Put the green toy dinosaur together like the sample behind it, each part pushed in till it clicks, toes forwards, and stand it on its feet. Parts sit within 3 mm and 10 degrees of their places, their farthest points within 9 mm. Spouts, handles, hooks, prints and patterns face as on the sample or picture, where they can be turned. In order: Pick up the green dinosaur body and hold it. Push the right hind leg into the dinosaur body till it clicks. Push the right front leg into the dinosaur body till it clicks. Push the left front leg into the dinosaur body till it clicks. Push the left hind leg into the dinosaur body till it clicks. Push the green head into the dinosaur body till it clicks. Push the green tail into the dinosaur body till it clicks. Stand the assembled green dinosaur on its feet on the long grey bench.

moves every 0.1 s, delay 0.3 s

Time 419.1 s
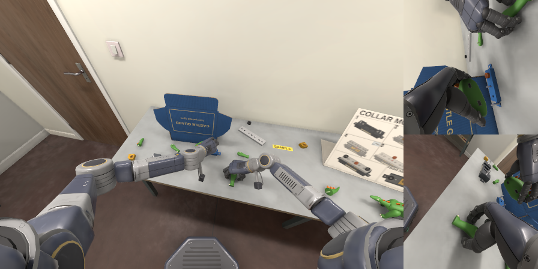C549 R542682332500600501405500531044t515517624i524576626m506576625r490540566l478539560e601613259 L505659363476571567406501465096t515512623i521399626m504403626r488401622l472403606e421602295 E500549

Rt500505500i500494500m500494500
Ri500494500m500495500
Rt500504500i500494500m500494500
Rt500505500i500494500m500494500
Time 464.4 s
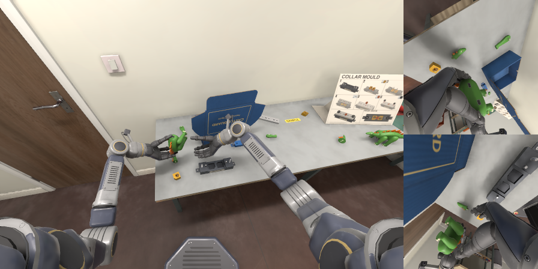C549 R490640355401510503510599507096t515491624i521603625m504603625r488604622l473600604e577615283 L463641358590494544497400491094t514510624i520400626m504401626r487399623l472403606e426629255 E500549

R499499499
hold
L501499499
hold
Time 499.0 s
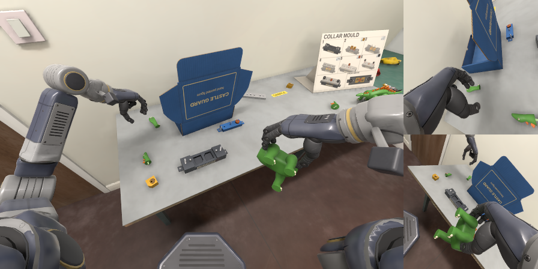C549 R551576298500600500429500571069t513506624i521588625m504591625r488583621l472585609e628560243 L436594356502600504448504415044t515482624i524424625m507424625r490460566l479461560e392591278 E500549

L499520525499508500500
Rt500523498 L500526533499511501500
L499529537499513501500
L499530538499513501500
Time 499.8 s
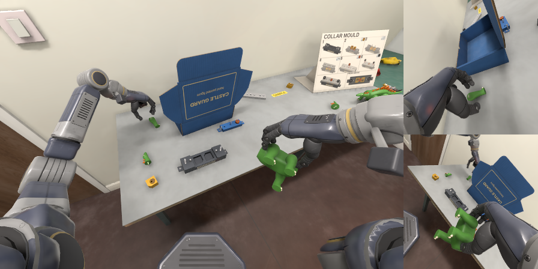C549 R551576298500600500429500571069t513506624i521588625m504591625r488583621l472585609e628560243 L436612377501600500429501430044t515482624i524424625m507424625r490460566l479461560e400589289 E500549

L499506508
R499499499
L500499499500500501500
hold
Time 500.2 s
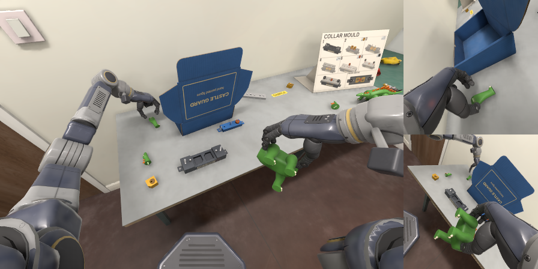C549 R551576298500600500429500571069t513506624i521588625m504591625r488583621l472585609e628560243 L435620388502600499421501439044t515482624i524424625m507424625r490460566l479461560e409583299 E500549

hold
L500505499
L500511498501500499500
L501517498
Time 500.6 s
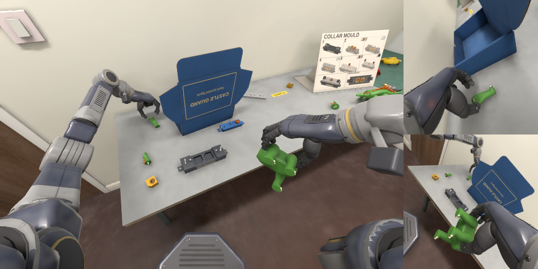C549 R550576298500600500429500571069t513506624i521588625m504591625r488583621l472585609e628560243 L435620388501600499420500439044t515482624i524424625m507424625r490460566l479461560e410583300 E500549

L500519498
Rt502523499m501491500 L500519499
L500515499e501503500
L500510498
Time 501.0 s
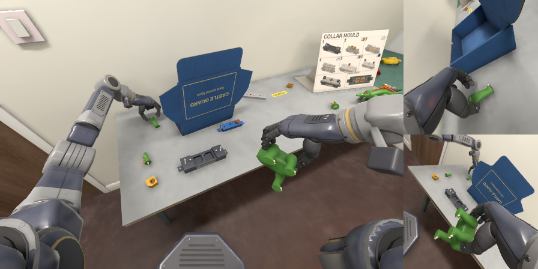C549 R550576299500600500429500571069t513506624i521588625m504591625r488583621l472585609e628560243 L435626388502600500420501439044t515482624i524424625m507424625r490460566l479461560e410586299 E500549

L499506499
hold
hold
hold
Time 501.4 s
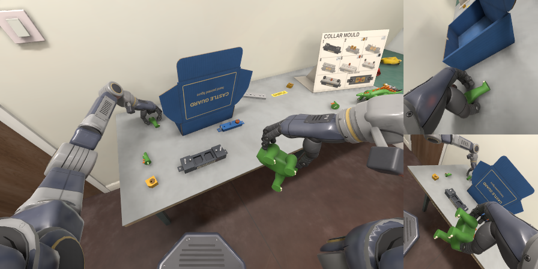C549 R550576298500600500429500571069t513506625i521588625m504591626r488583622l472585609e628560243 L435632388501600500421501439044t515482624i524424625m507424625r490460566l479461560e411588298 E500549

Lt500495500i500505500m500504500
hold
Lm500504500
Lt500497500i500505500m500504500
Lt500497500i500505500m500504500
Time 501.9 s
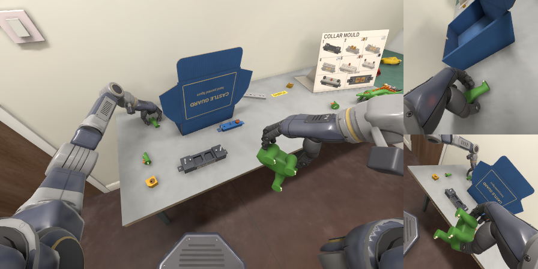C549 R550576299500600500429500571069t513506625i521588625m504591626r488583622l472585609e628559243 L435632388502600500420501439040t515481624i524426625m507425625r490460566l479461560e411588299 E500549

Lm500504500
Lt500497500i500505500m500504500
Lt500497500i500505500m500504500
Lt499497500i500505500m500504500
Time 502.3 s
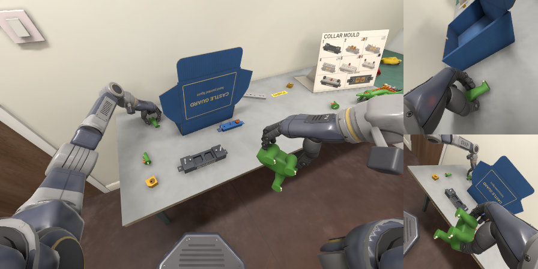C549 R550576299500600500429500571069t513506625i521588625m504591626r488583622l472585609e628559243 L435632388502600500420501439030t515477624i524432625m506430625r490460566l479461560e411588299 E500549

Lt499500500i500503500m500504500
Lt500501500i500499500m500502500
Lt501496499i500502499
Lt501490498i499504499m500502499r500500498l500500498
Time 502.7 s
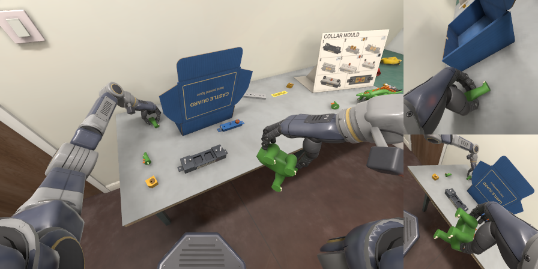C549 R550576299500600500429500571069t513506625i521588625m504591626r488583622l472585609e628559243 L435632388502600500420501439024t515475624i524437626m507435625r490460566l479461560e411588299 E500549

Lt501487497i499506498m500503498r500500497l501500497
hold
Lt501489498i499507498m499505498r500500497l501499497
L500498498r500500497
